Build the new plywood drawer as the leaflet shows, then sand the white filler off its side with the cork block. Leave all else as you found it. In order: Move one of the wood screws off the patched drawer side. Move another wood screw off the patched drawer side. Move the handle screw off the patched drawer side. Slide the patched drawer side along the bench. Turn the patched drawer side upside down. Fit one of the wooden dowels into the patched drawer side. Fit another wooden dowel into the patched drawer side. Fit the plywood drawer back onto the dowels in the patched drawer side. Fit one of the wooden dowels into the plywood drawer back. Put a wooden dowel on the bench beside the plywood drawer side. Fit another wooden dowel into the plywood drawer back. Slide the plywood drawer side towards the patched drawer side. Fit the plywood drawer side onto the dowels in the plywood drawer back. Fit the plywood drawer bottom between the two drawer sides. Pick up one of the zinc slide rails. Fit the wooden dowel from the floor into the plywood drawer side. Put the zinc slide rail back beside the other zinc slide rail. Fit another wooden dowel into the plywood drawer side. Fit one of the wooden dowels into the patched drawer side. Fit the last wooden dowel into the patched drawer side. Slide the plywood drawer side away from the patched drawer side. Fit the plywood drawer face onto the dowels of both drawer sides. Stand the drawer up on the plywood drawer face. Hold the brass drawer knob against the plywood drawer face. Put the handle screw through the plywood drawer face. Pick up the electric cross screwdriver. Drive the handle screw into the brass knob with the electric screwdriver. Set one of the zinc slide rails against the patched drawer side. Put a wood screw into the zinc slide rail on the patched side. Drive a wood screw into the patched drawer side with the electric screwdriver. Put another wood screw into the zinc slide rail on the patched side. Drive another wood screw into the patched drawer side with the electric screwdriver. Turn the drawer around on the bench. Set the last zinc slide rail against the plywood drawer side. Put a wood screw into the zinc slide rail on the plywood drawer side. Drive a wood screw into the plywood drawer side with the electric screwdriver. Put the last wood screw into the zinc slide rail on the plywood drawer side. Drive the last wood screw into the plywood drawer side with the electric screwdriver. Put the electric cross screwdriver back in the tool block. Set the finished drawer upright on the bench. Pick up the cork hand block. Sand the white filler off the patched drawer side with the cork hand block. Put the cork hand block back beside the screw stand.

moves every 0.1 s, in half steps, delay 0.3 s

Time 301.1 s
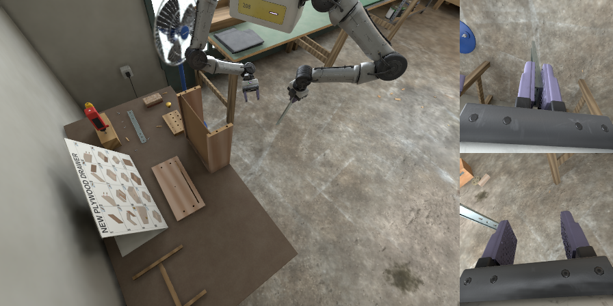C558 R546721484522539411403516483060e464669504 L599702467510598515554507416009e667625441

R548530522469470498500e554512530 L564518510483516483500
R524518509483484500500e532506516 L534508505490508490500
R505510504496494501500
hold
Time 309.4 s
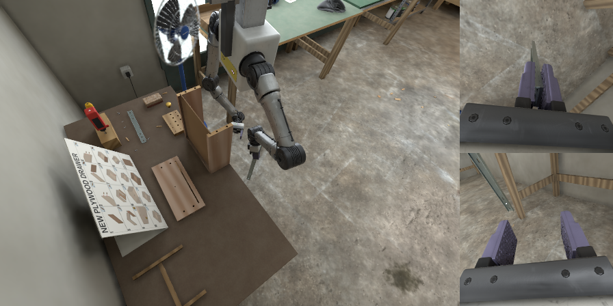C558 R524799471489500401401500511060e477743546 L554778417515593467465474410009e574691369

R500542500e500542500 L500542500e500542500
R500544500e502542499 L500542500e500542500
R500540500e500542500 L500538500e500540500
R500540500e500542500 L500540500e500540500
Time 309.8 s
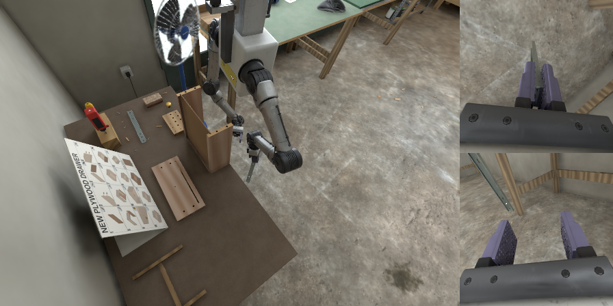C558 R524810471489500401401500511060e479752545 L554788417515593467465474410009e574701369

R500540500e498542501 L500540500e500540500
R500542500e500542500 L500542500e500542500
R500542500e500542500 L500540500e500540500
R500540500e498542501 L500538500e500540500
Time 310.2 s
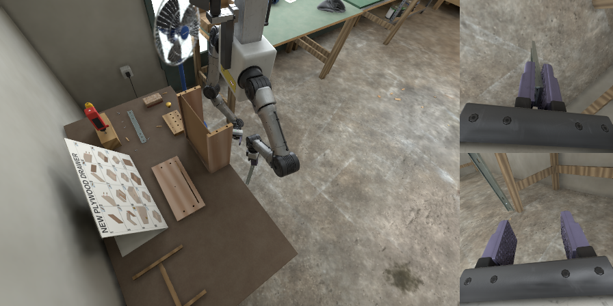C558 R524819472489500401401500511060e479761545 L554797417515593467465474410009e574710369

R502540499e500542500 L500540500e500540500
R500544500e502542499 L500542500e500542500
R500544500e502542499 L500544500e500542500
R500540500e498542501 L500540500e500540500
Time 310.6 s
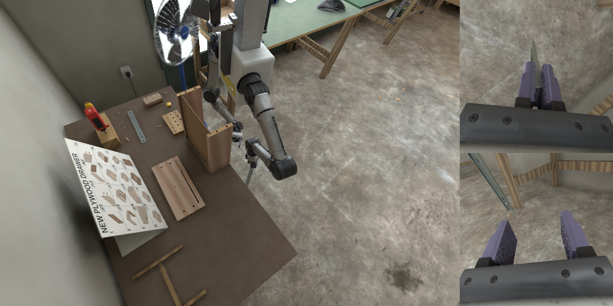C558 R524827472489500401401500511060e479770545 L554806417515593467465474410009e574718369

R500538500e498542501 L500538500e500540500
R500542500e500542500 L499540498e500540500
R500544500e500542500 L499542498e500542500
R500542500e498542501 L500540500e500542500
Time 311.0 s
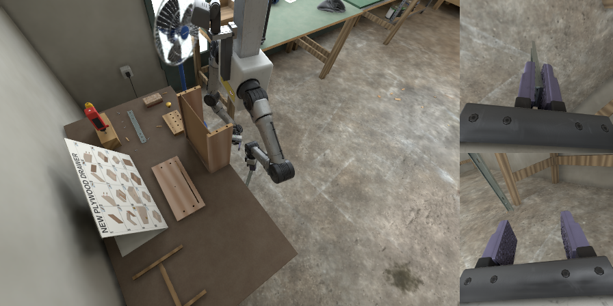C558 R524836472489500401401500511060e479779545 L554815417515593467465474410009e574727369

R500542500e500542500 L500542500e500542500
R500540500e499542498 L500542500e500542500
R500536500e496542501 L500538500e502540499
R499530498e491540504 L500530500e502536496
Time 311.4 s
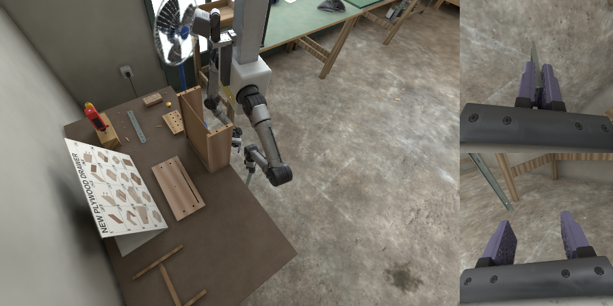C558 R524846472489500401401500511060e479788545 L554824417515593467465474410009e574736369

R499522498e492530503 L500520500e500526497
R500512500e496516501 L500510500e502514499
hold
hold
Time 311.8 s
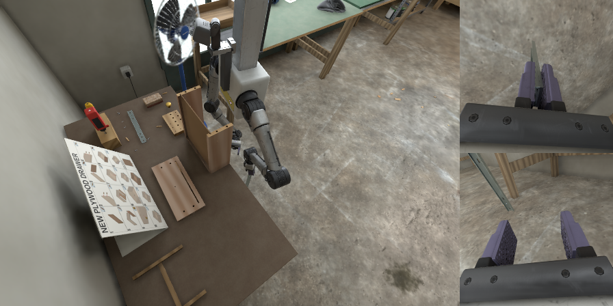C558 R524853471489500401401500511060e478797546 L554832417515593467465474410009e574745369

R500502500
hold
hold
hold
L496504498
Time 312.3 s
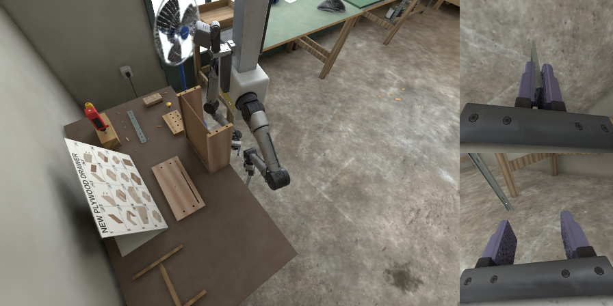C558 R524855471489500401401500511060e477799546 L554833417515593467465474410009e574746369

L492510496500502500500
L487516492500504500500
L480520490498506501500e503512508
L473524487498506501500e508514511
L470530482498508501500e508518514
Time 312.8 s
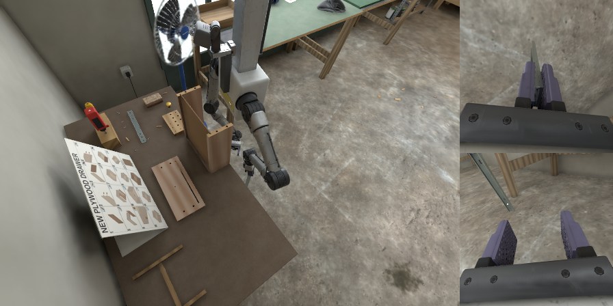C558 R524855471489500401401500511060e477799546 L553834417515593467464474410009e574747369

L466534478498508501500e505520514
L463536473498508501500e505522516
L456538468498508501500e509522518
L454540462498508501500e511524522
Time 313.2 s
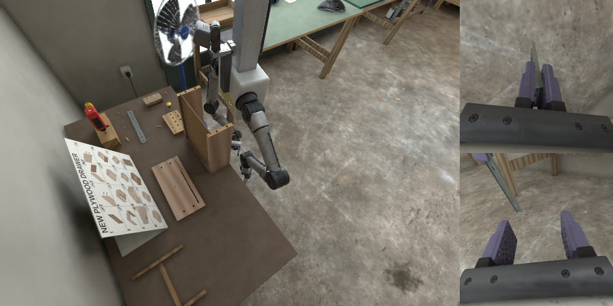C558 R524855472489500401401500511060e477799546 L547840413513593466460473413009e574750371

L455540456498508501500e512524523
L458538449497508502500e515524524
L459536441497506502500e516524525
L464534434497504502500e517522527
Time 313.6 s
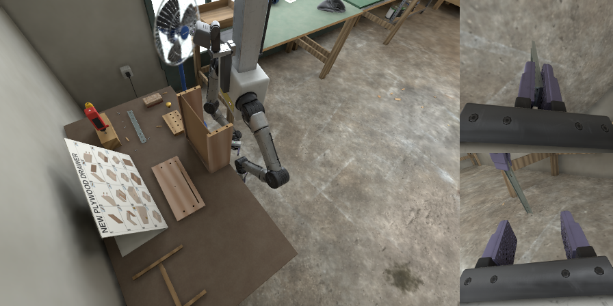C558 R524855471489500401401500511060e477799546 L537849406510593464455472415009e576755375

L470530425497504502500e521520529
L480528418e522520531
L492524414497500502500e524518532
L503518409e526516533
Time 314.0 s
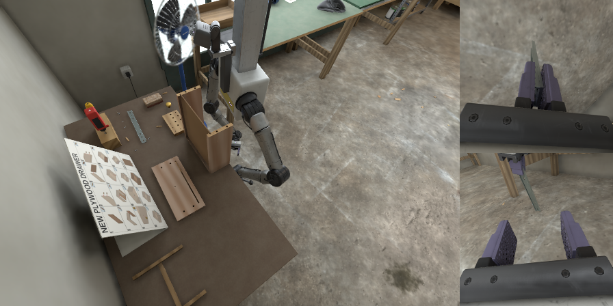C558 R524855472489500401401500511060e477799546 L529857393508592462452470418009e579760380

L516514407496498501500e526514533
L529510404496496501500e526512533
L541506403497496502500e528508534
L553502404497496502500e528506531
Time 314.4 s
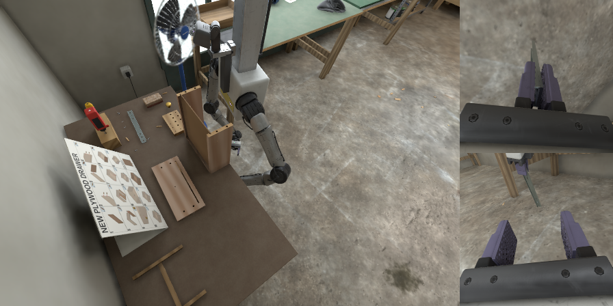C558 R524855472489500401401500511060e477799546 L528862374507592461452469418009e584764387

L569498407496494501500e527504530
L579494412496494501500e529502529
L587488416498494501500e526498525
L593484424498492501500e525496524
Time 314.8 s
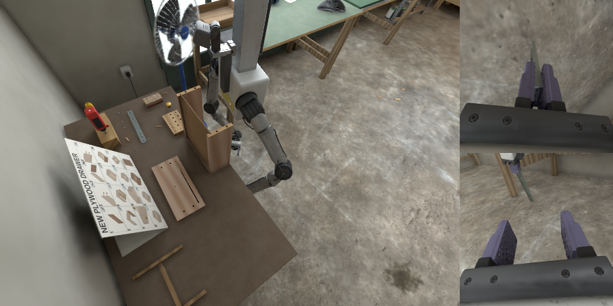C558 R524855472489500401401500511060e477799546 L536863355507591459454467417009e590766393

L596482432496492501500e524494519
L599482439496492501500e523492518
L600478447497492500500e521490515
L595476457498494501500e521488512
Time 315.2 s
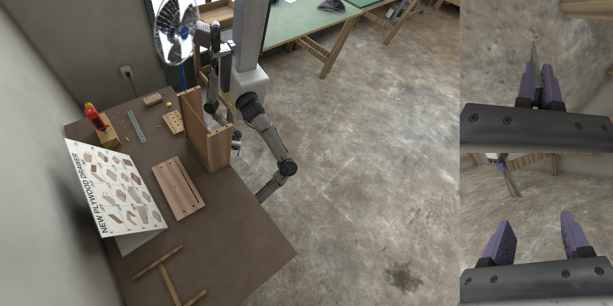C558 R524855471489500401401500511060e477799546 L557860336508591458460465415009e595765398

L590478467498494501500e520488510
L577480473497494500500e516488508
L560482481497494500500e512490503
L545486487e510492503
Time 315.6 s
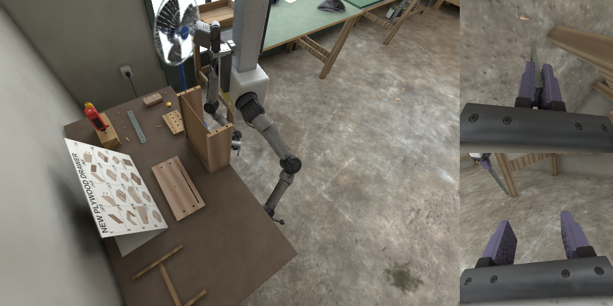C558 R524855471489500401401500511060e477799546 L578856325509590458464463414009e600763401

L528490491500498500500e505496504
L514496495
hold
hold
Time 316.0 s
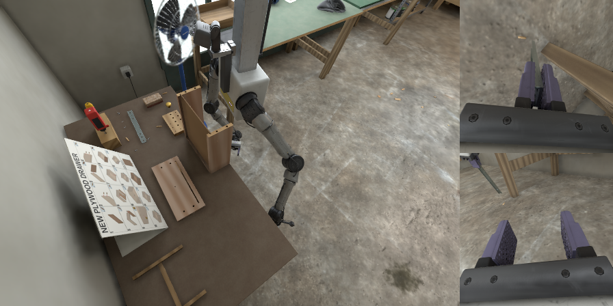C558 R524855472489500401401500511060e477799546 L590852321511590457467462413009e603760402

hold
L498510497
L497522492502502499500
L492534486503502498500
L490544483503502498500
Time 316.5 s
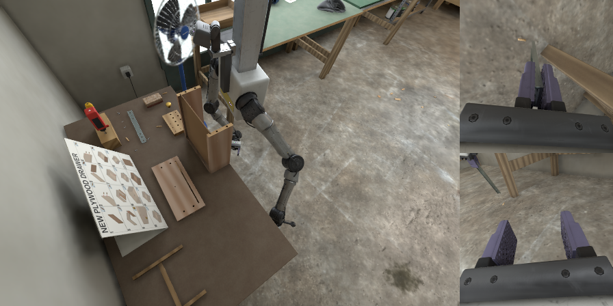C558 R524855472489500401401500511060e477799546 L591852321511590457467463413009e603760402

L489550481504504499500
L490548483504504499500
L495538486
L497532492
